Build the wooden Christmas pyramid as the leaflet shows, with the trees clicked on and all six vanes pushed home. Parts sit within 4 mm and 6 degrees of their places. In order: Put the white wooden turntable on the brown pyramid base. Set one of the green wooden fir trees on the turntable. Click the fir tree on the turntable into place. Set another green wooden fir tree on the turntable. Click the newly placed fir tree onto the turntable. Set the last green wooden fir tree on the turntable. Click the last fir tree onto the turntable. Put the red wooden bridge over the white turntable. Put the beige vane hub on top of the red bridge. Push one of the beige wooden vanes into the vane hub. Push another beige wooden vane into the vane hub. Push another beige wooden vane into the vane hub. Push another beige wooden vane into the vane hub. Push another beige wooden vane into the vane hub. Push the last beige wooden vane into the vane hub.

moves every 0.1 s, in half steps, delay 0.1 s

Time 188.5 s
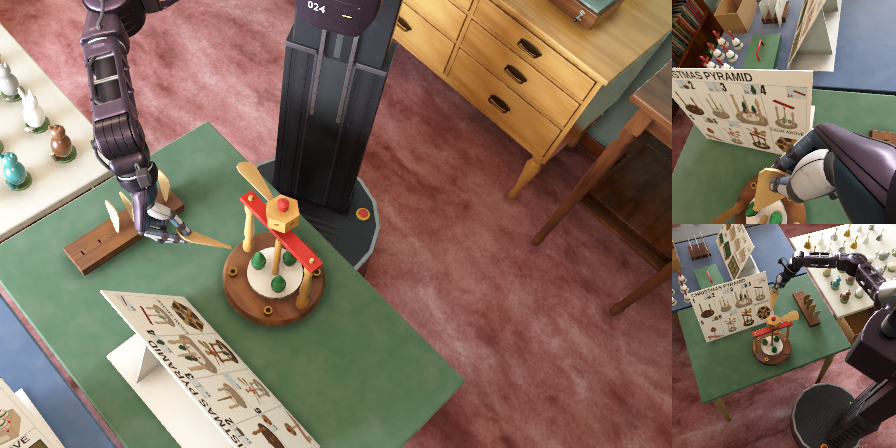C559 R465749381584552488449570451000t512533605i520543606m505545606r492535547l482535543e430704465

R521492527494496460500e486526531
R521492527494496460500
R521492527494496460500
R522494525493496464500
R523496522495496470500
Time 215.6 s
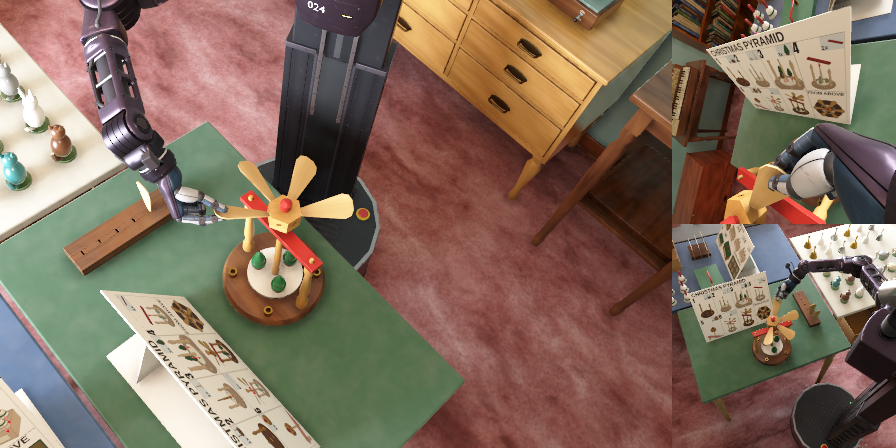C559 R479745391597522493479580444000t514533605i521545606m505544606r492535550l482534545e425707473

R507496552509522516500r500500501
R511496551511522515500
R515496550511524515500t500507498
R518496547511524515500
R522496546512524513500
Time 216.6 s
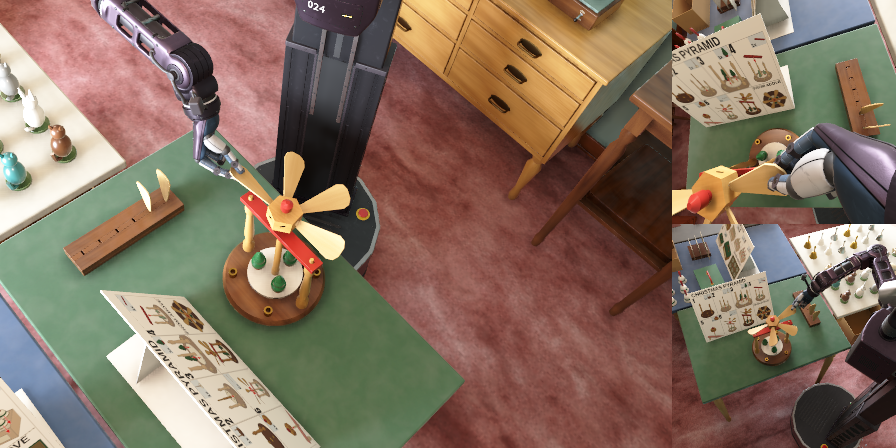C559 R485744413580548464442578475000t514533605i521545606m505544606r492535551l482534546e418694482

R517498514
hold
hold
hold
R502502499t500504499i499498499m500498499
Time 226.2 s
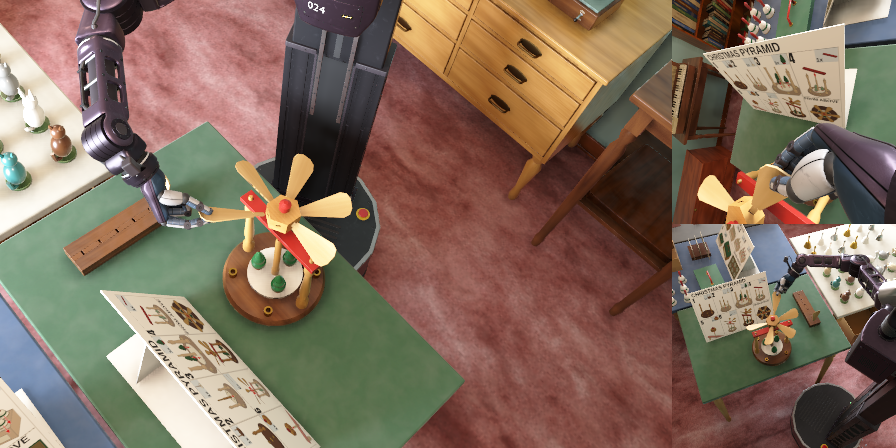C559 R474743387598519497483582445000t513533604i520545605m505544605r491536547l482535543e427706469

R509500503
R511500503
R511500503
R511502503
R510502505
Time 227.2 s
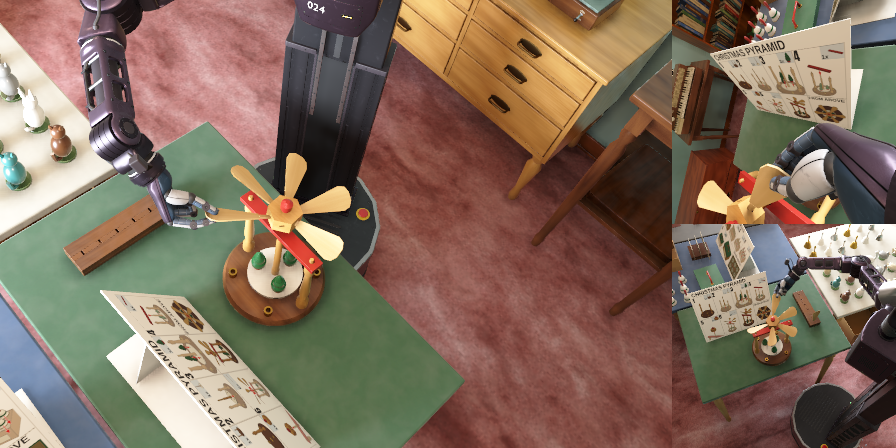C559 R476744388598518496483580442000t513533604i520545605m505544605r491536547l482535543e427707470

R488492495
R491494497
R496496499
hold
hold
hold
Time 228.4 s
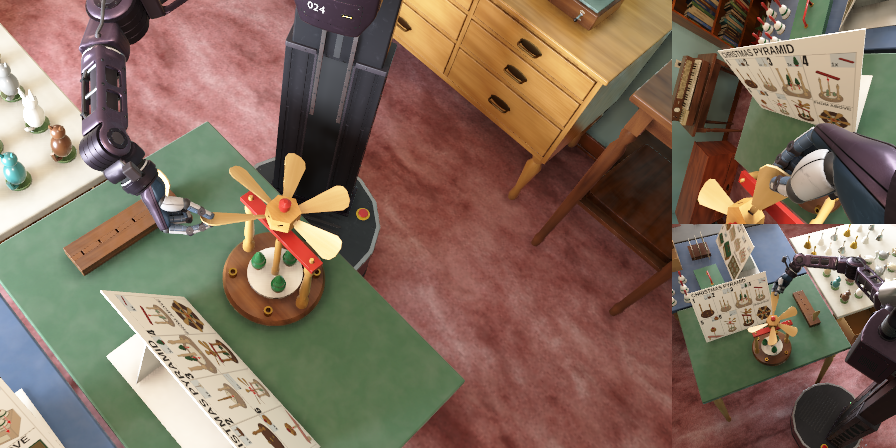C559 R475743385598518505488578439000t513533604i520545605m505544605r491536547l482535543e431708465

R509500495498492501500
R509500502
R510500505
R510500505
R510502505
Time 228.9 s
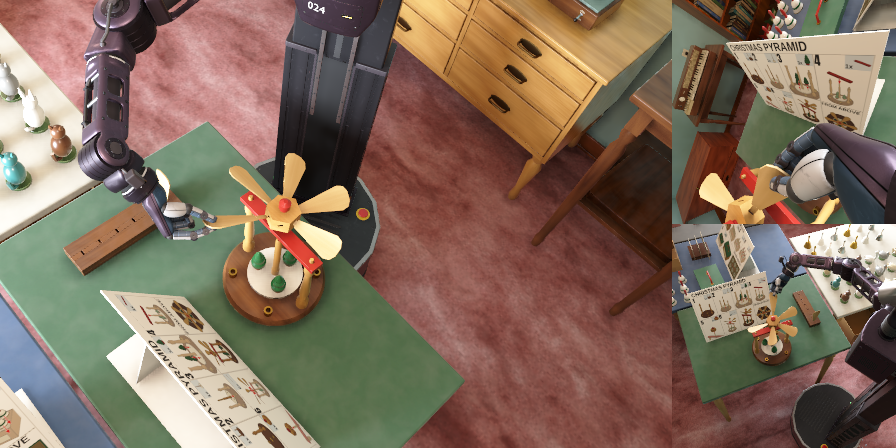C559 R476743384598518511492577437000t513533604i520545605m505544605r491536547l482535543e434709462

R509502503
hold
R505498503
hold
hold
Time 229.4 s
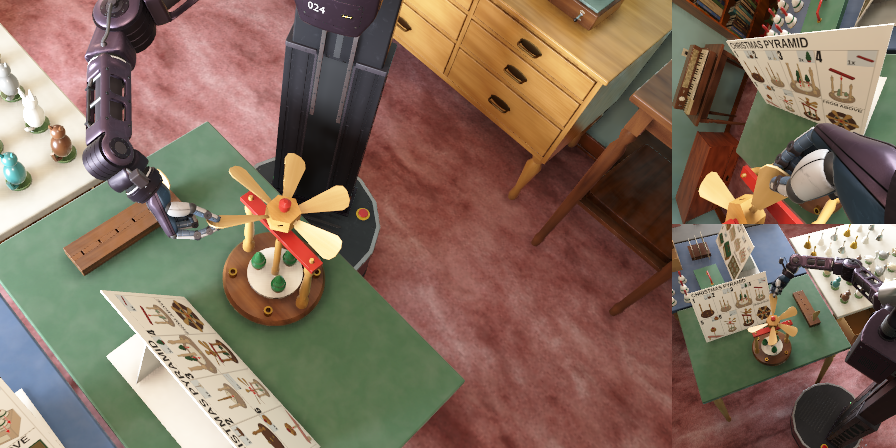C559 R477744384598518511492577437000t513533604i520545605m505544605r491536547l482535543e434709462

Rt499509497
hold
hold
R507500502t500508498
R511502503t500507498i499497499m500496498r500500501
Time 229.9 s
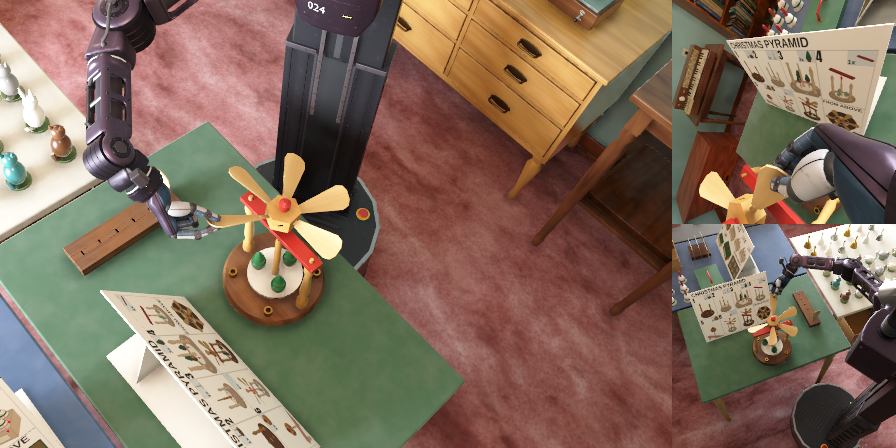C559 R477744384598518511492577437000t512533604i520545605m505544605r491536547l482535543e433709462

R514502504t500506498l500500501
R516502506m500497498r500500502e498494499
R516502506l500499502
R514502506r500500502
R508502514501504504500t500505499m500497499
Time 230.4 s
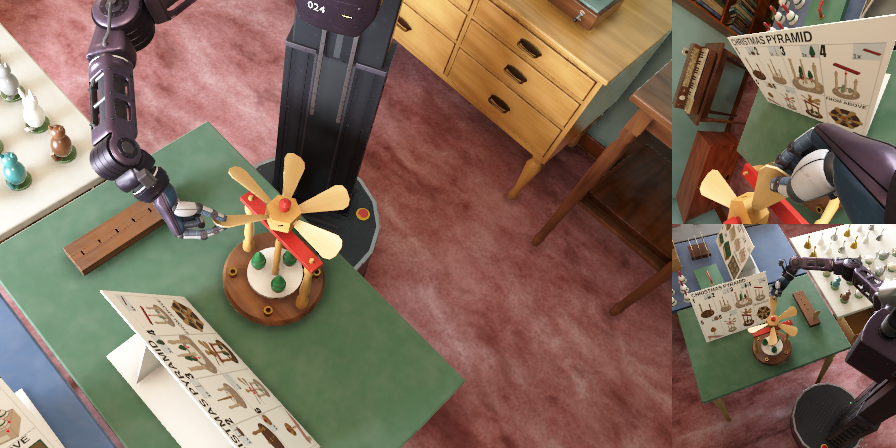C559 R480744385598518511492577437000t512533605i520545605m505545605r492536549l482535544e433709463

R501500523502510508500r500499501
R495498537504516513500
R496496549503522518500i500498499l501500501
R500494556506526519500
R505496557508526519500
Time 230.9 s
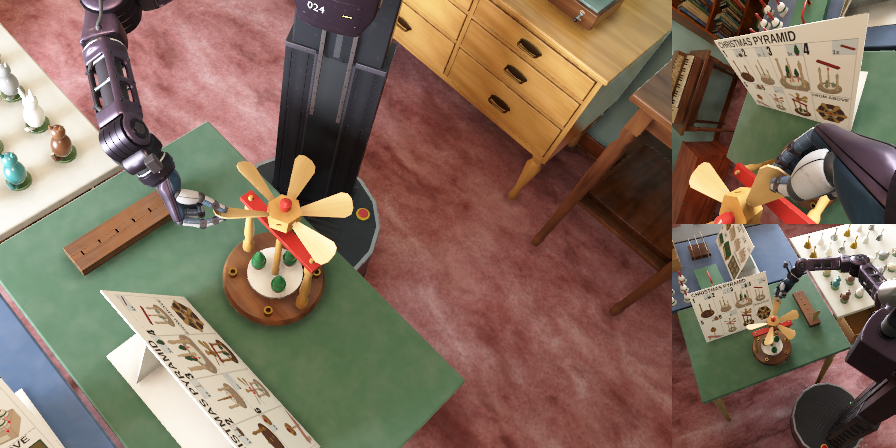C559 R479745391596526501479578440000t512533605i520545605m506545606r492535550l482534545e426705471

R509496556510526518500
R512496555512526517500
R519496555515526514500
R524496553515526514500
R527496548516528512500e495474506
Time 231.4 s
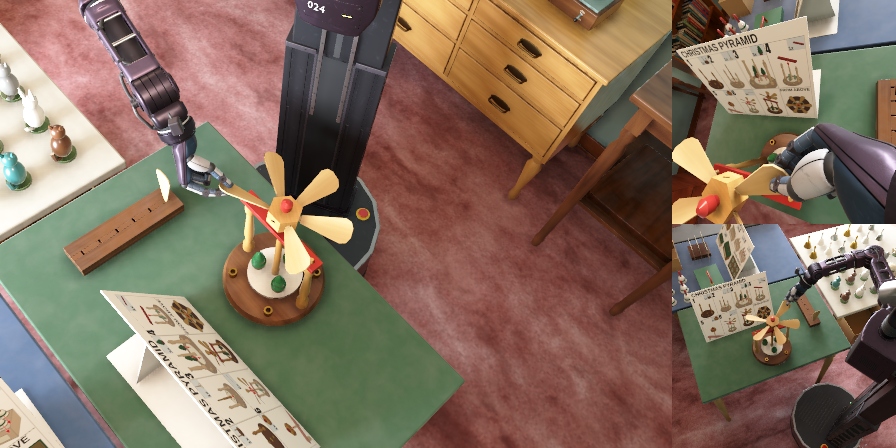C559 R481744405589541482455577455000t512533605i520545605m506545606r492535550l482534546e419695481

R532496545518528511500
R533498540517526509500
R530498531514520506500
R520498519509514503500
Rt501506498i499499500m499496498r500500501
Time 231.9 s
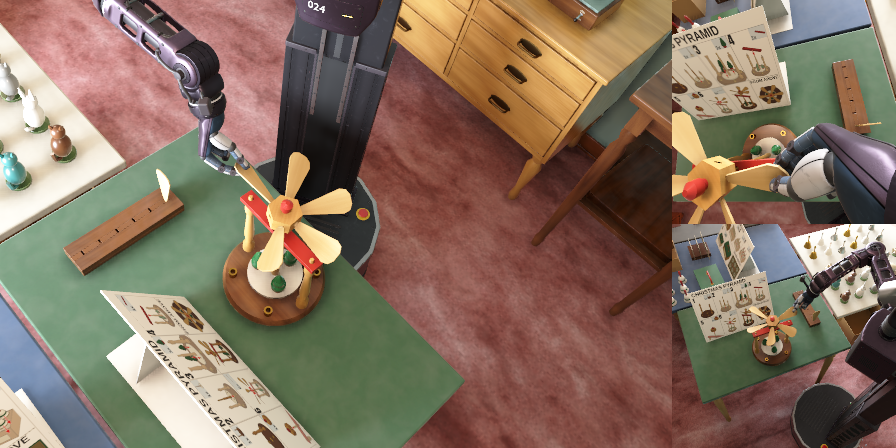C559 R488744415580552469441577476000t512533605i520545605m506545606r492535550l482534546e419691480

hold
R502500501
hold
Rt501504499m500497499
Rt500501500i500499500m500499500
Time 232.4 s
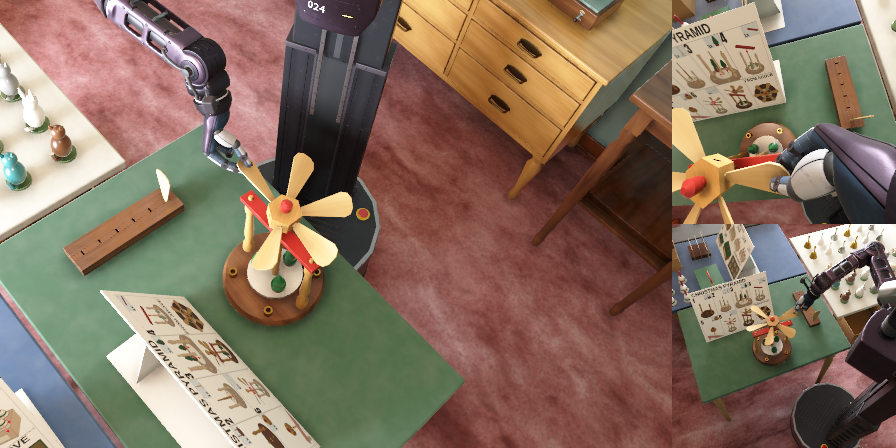C559 R488744416579553468440577480000t512533605i520546605m505545606r492535551l482534546e420691479

R502502499t500499500i500501500m500501500
Rt500497500i500504500m500504500
R500502500t500500499i500501500m500501500
R500502500t500498500i500502500m500502500
Rt500494500i500506500m500506500r500500502l500500501
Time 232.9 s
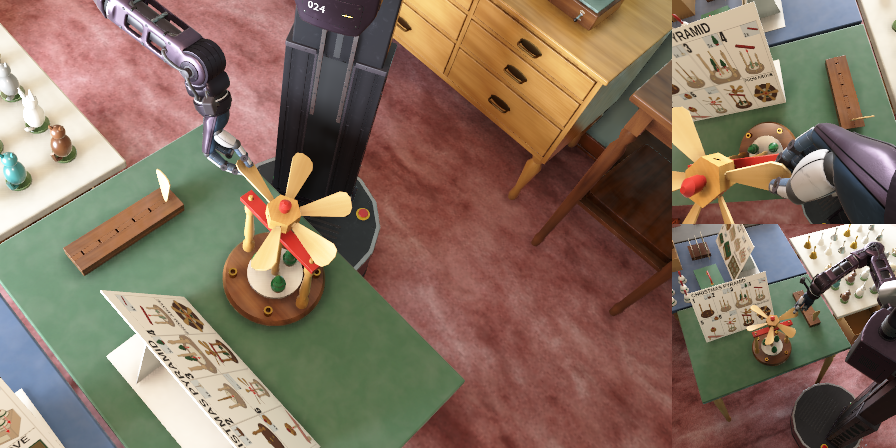C559 R488745416579553468440577480004t512531605i520548605m505548606r492535551l482534546e420691479

R502502501t500492500m500507499r500499502l500499502
R497498503r500499503l500499502
R474484512t501497500l500499502
R451472523499498504500r500500502
R436484536496492516500l500500502
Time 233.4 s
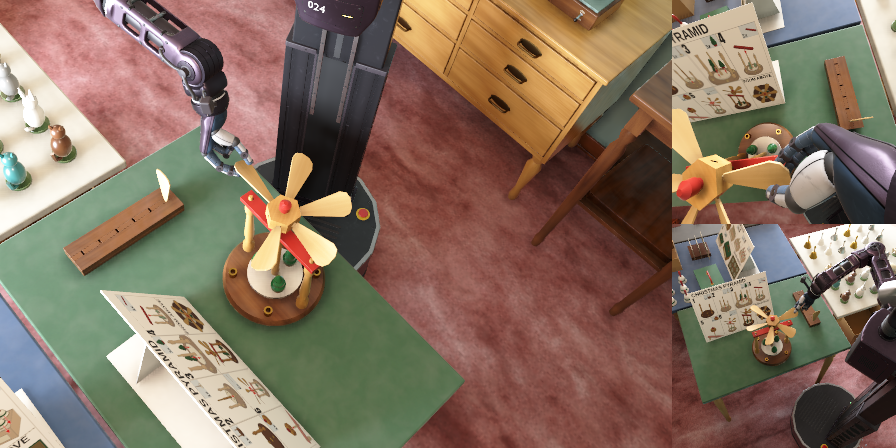C559 R486744416579553468440577480018t512524605i520554605m505554605r492534554l482533548e419691481

R436508542494488527500t500501500
R446530542494486535500
R459544537495484537500i500499500m500499500
R466550533493482538500
R464552534493482538500
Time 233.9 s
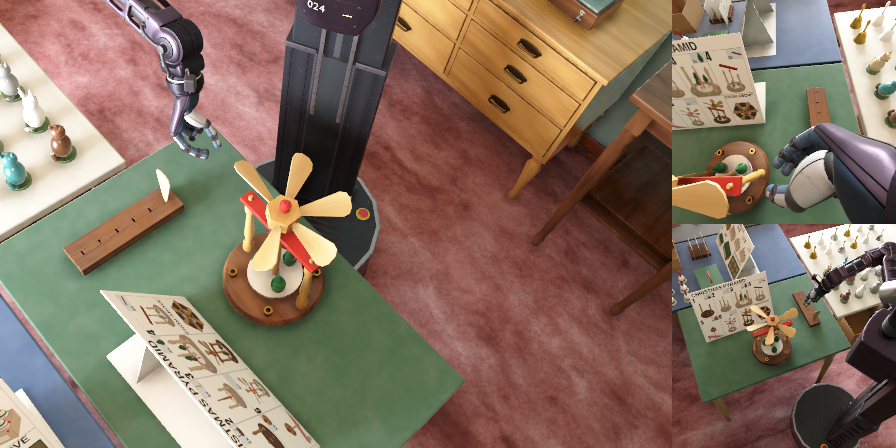C559 R471747426568568473427561470017t513524605i520554605m505554605r492534555l482533550e414690494

R462552532493482538500e496512522
R461552529492482536500t500501500e499514519
R461554524492480536500e498516520
R461556522494480535500e499518517
R458560521494478535500
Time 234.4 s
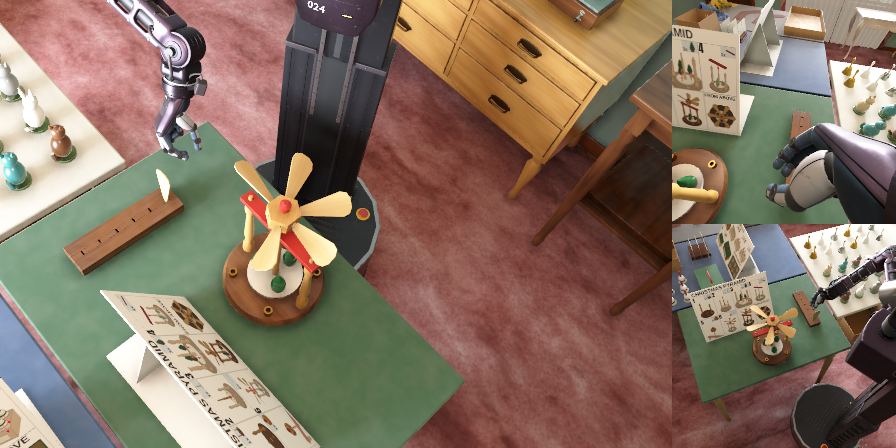C559 R460761434547585477418533454016t513525605i520553605m505554605r492534555l482533550e414694500

R458560519493478533500i500499500m500499500
R456562520493478533500
R457560517493478533500
R462558513493480531500
R472550511495484525500
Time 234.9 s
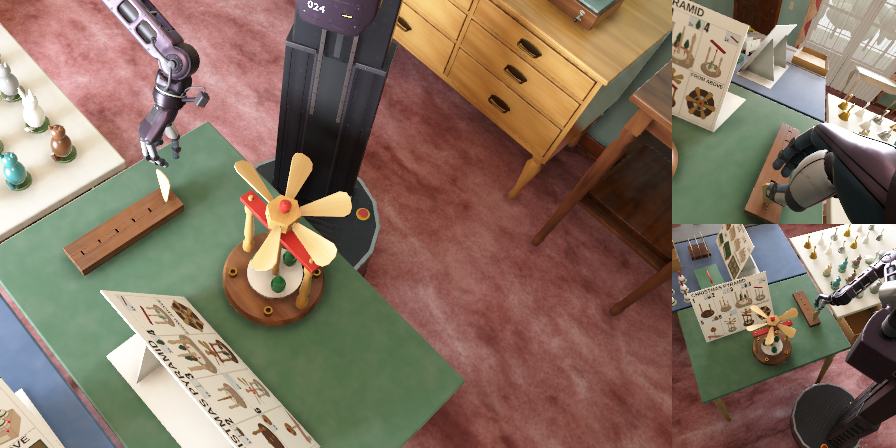C559 R448777439525595479423506437015t513525605i520553605m505553605r492534555l482533550e414700503

R485530507498492513500
hold
hold
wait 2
R501498498
R499498496
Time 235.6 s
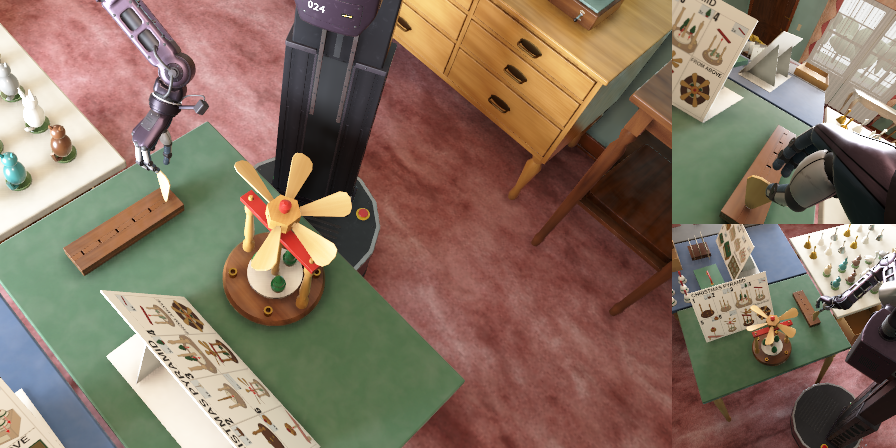C559 R443784440516596479427497431014t513525605i520552605m505553605r492534555l482533550e414703503

hold
hold
hold
R505520496
R508540493e508518470
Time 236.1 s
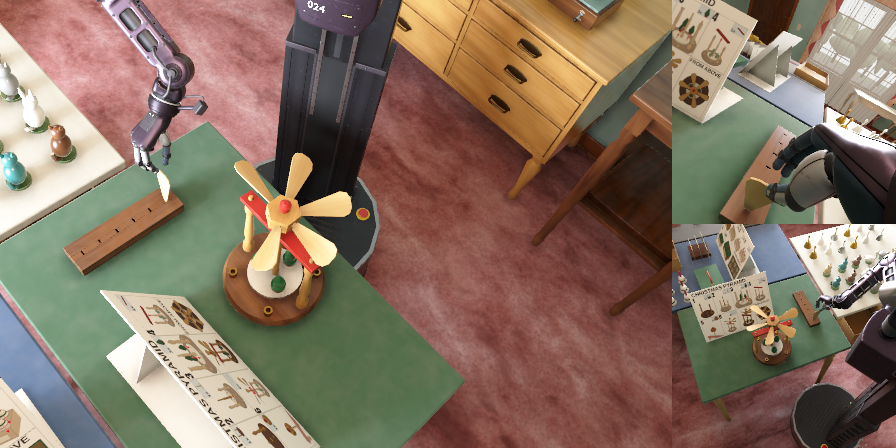C559 R443784440516596479427497431014t513525605i520552605m505553605r492534555l482533550e414703503

R508546491
R506536494
R504522499
hold
R502498499
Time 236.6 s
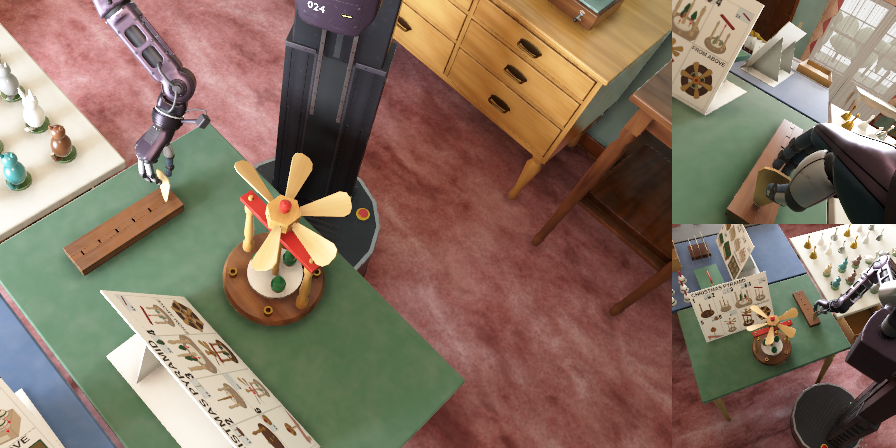C559 R444793438516596479427497431014t513525605i520552605m505553605r492534555l482533550e416707498

Rt500506500i500495500m500495500
hold
Rt500506500i500494500m500495500
Rt500506500i500494500m500495500
Rt500505500i500494500m500495500
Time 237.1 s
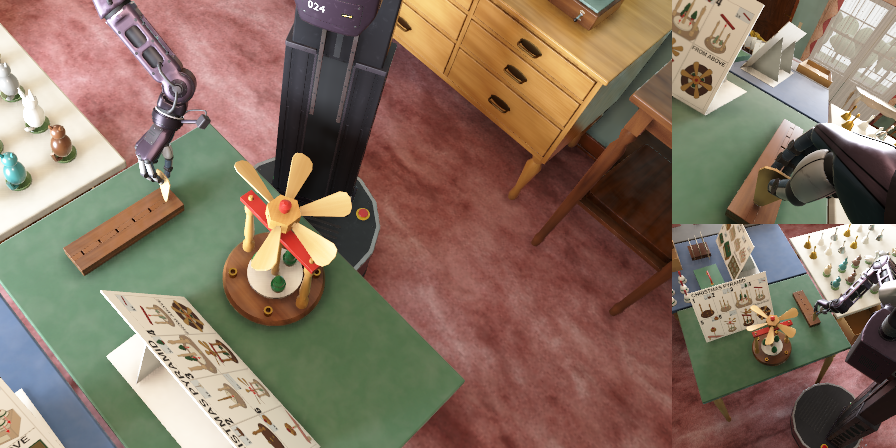C559 R444793438516596479427497431004t513531605i520548606m505548605r492534555l482533550e416707497

Rm500495500
Rt500506498m500499499l500500499
Rt501511495i499496497m499497497r500500498l500500498
R502496499l501500498
R502474499t501513496i498493498m500494498r500500497l501501498
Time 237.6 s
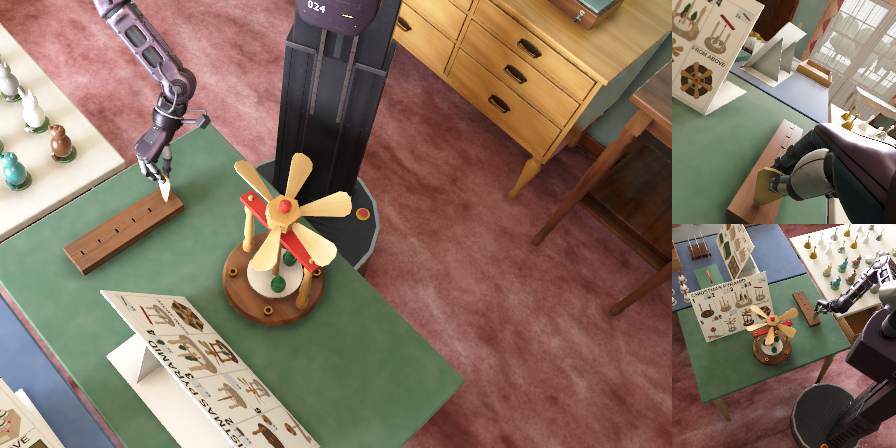C559 R444792438516596479427497431000t513533605i520544606m505546605r492534555l482533549e416707498

R503448497501500498500t501512497m500494498l501501498
R507436481507502488500t501511497r500500498
R511438461514504477500
R512448450516506470500i499495498r500500498l500500498e497458478
R513456446517506468500
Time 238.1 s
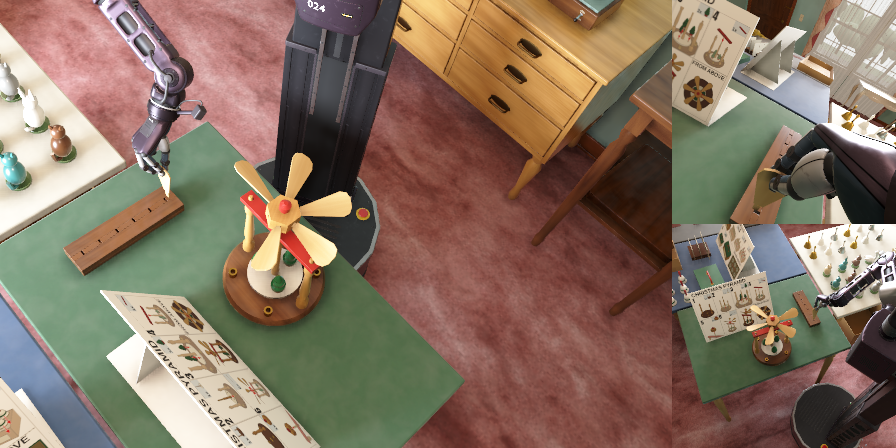C559 R445781435523596483426506433000t512533605i520543606m505545606r492534551l483534547e414701500

R511462447517506468500
R515462445519506465500t502513496r500500498l500500498
R517462447517504466500
R521460446514504464500
R524460447512504465500
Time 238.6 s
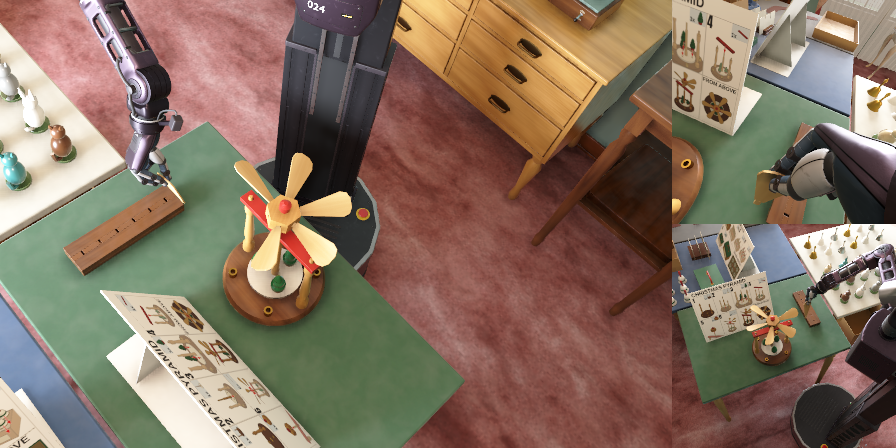C559 R449771422549587495429536439000t512532605i520542605m505545606r492534549l482534544e415692491

R527458446512504463500t503513495i499497499r500501499l500501499
R530460447510504464500
R534460446507502462500
R538460447505502463500
R541458448503502461500r499501499
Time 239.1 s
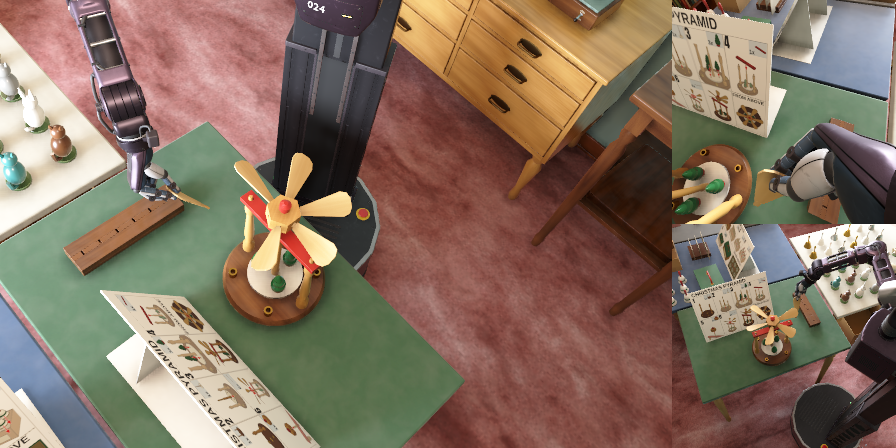C559 R456761408574567500444562446000t512533605i520542606m505545606r492535548l482535543e419690481

R541458448503502461500
R541460450503502461500
R545460449501502462500
R545460449502502464500
R542462454502502466500
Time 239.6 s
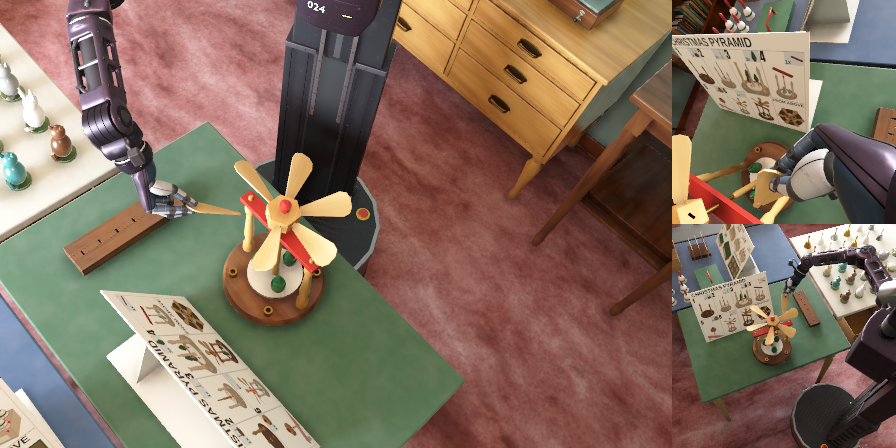C559 R467750394592539501467579448000t512533605i520543606m505545606r491535547l482535543e424696471

R536468462501502470500
R522480477501502481500
hold
hold
R503500503
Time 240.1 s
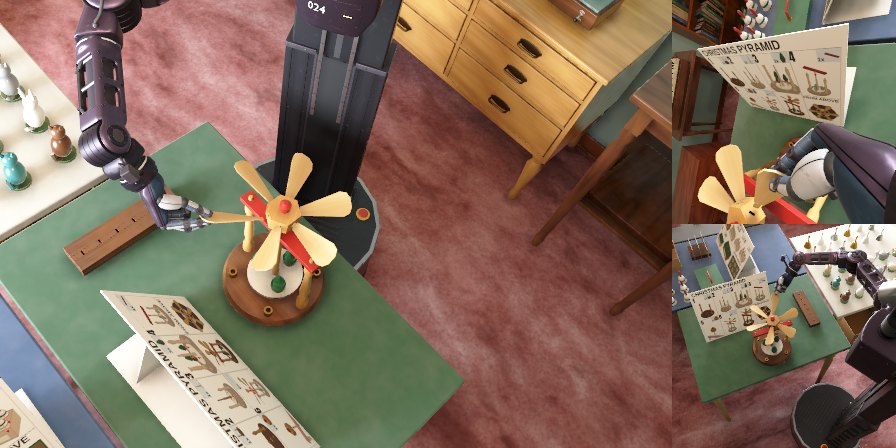C559 R474743386598520500483585450000t513533605i520543606m505545606r491535547l482535543e429700465

hold
R502500501504500499500
R503500503510502497500e503494495
R503502503515502495500
R503502503519502492500
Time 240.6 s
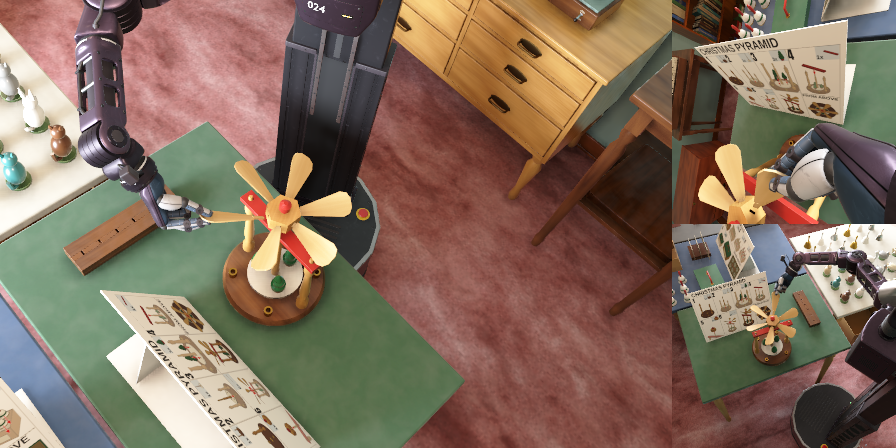C559 R474743386598519500484586452000t513533605i520543606m505545606r491535547l482535543e429700464

R502502501515502493500
R502500501
Rt504513496m499494497r500501500
hold
hold
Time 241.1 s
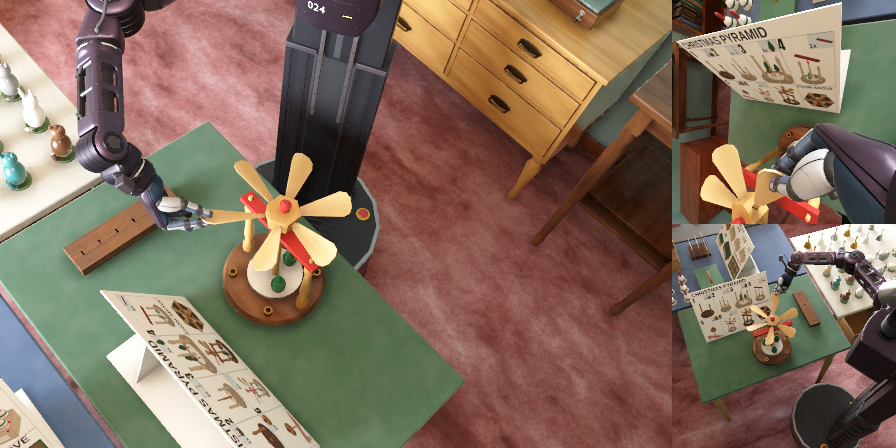C559 R474743386599515500487591461000t513533605i520543606m505545605r491535547l482535543e431700462

hold
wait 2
R503500503
hold
R503500503
hold
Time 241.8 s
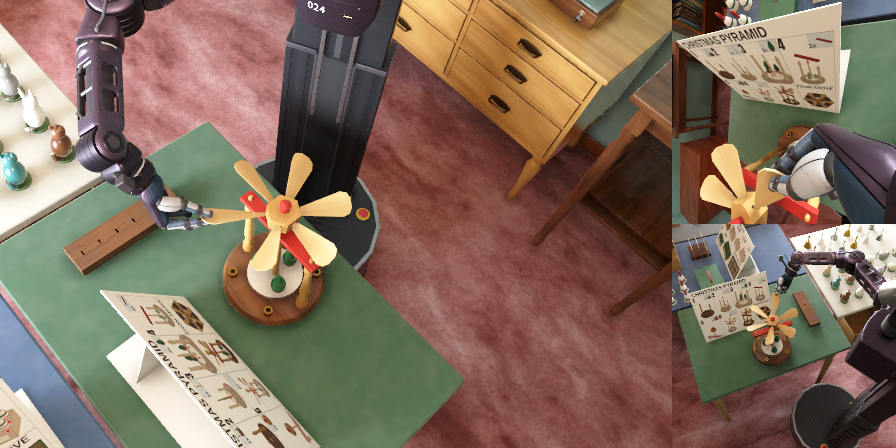C559 R474743386599515500487591461000t513533605i520543606m505545605r491536547l482535543e431700463

hold
R502498501496500499500
R502498499489500499500
R504498501
R509500503
R512500505
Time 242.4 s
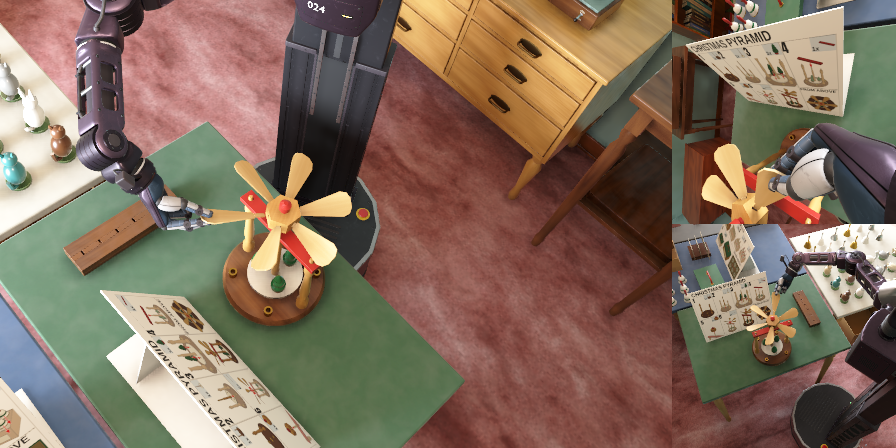C559 R474743386599514500487589456000t513533605i520543606m505545605r491536547l482535543e430701464

R511502503
R511502503t502513495
R511502503
hold
R505498503
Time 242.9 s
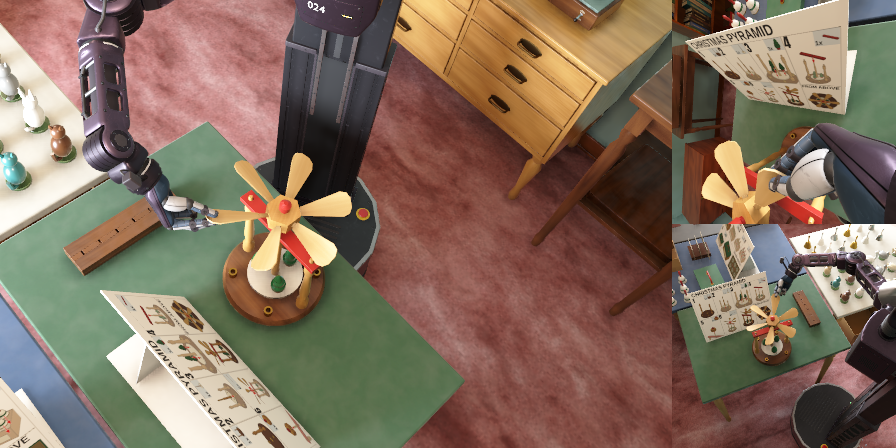C559 R476744387599514500487589456000t513533605i520543606m505545605r491536547l482535543e430701464

hold
hold
hold
R507500502t502512496m500496498
R511502503498502499500t502511497r500500501l500500501
R514502506t502510497i499497499
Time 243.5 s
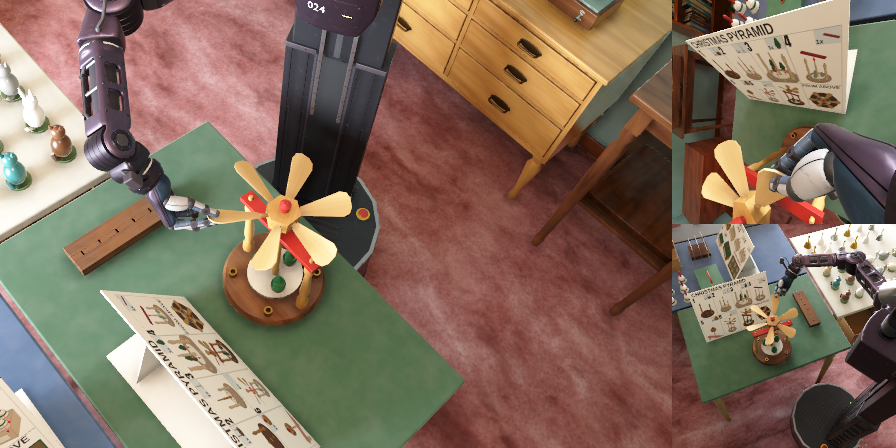C559 R477744387599514499487589456000t513533605i520543606m505545605r491536547l482535543e430701464

R514502506r500499502
R514502506t502510497l501499501
R516502504m500497499l501499501
R511502503r500500501l501499501
Rl500500501
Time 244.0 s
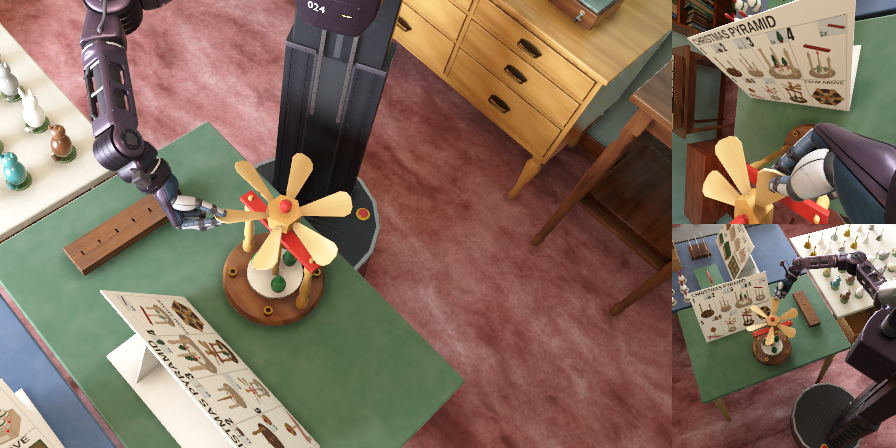C559 R480745388599514499487589456000t513532605i520543606m505545606r491535549l482534544e429702465

R501498502t502509497r500500501
Rl500500501
Ri500497499
hold
hold
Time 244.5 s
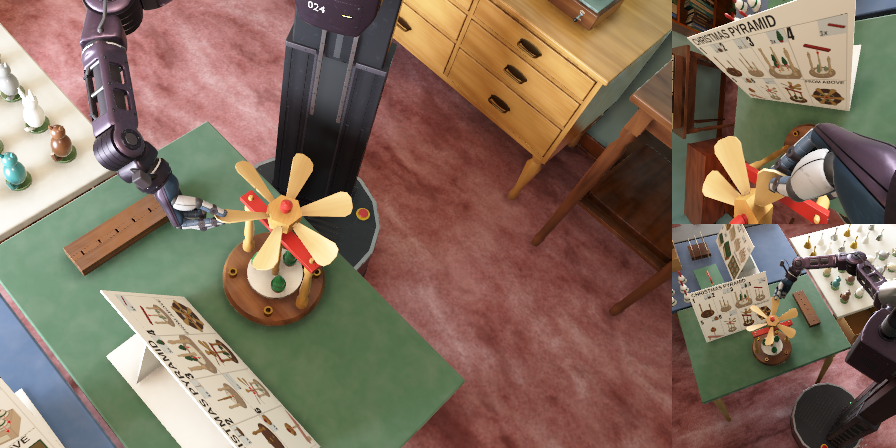C559 R479745388599514499487589456000t513532605i520543606m505545606r492535550l482534546e429702465

R502500501t501505499i499499500m500498499
R502502499t499500500i499500500m500499500
Rt500498500i499502501m500502500
Rt500499500i500501500m500501500
R502502501t500498500i500502500m500503500
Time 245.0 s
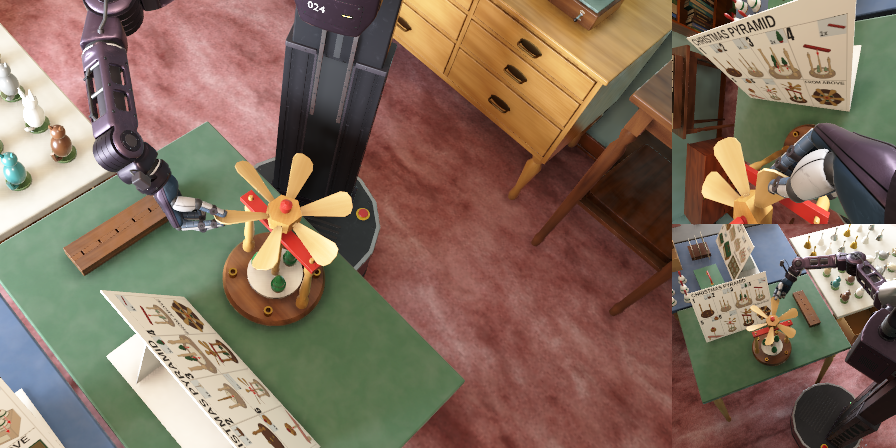C559 R479745387599514499487589456002t512530605i520544606m505546606r492535550l482534546e430702465

Rt501500500i500501500m500501500
R502502499t500491499i500514500m500509500r500500502l500500501
R500500500t501490498i501517499l500499502
R479498500t500494499i500512498m500506499l501499502
R454492501t500499499i500503499r500500502l501499502
